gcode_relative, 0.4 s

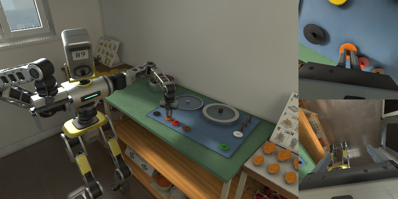R 386 -254 1202, 0 0 -100, 0 -100 0, 110. L 279 446 852, 0 0 -100, 89 46 0, 12. Base. Camera 1099 -385 1641, -68 55 -49, 64 76 -4

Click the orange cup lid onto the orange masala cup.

T2 G91 G1 X-16.0 Y27.6 Z45.9 A0.0 B0.0 C0.0 S7.0
